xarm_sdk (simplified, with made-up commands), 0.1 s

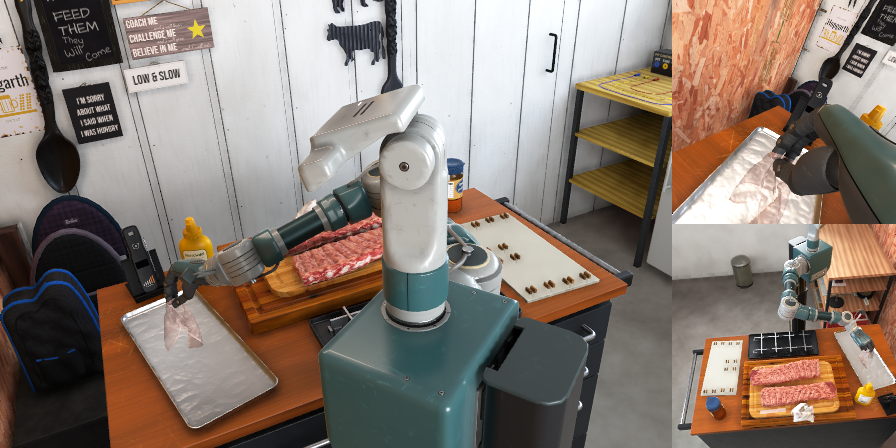R 677 -101 122, 40 26 -88, 91 -19 36, 0, tips 16 46 122, 23 57 124, 7 57 124, -10 43 56, -22 42 51. Base. Camera -207 476 826, 53 -70 -48, -82 -57 -8
arm.set_servo_cartesian([677.5, -101.0, 122.1, 157.7, -18.2, 85.7])
arm.set_gripper_position(0)
arm.move_thumb(15.7, 46.4, 122.1)
arm.move_index(23.1, 57.4, 124.4)
arm.move_middle(6.5, 56.8, 123.8)
arm.move_ring(-10.1, 42.7, 55.9)
arm.move_little(-21.9, 41.6, 51.3)
base.move(0.0, 0.0, 0.0)

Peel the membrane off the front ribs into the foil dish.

arm.set_servo_cartesian([697.6, -107.5, 90.0, 159.7, -17.4, 85.9])
arm.move_thumb(16.1, 49.9, 120.6)
arm.move_index(22.9, 55.3, 123.8)
arm.move_middle(6.3, 54.8, 122.7)
arm.move_ring(-10.3, 43.0, 55.5)
arm.move_little(-21.2, 40.8, 51.6)
base.move(-0.1, 0.0, 0.0)
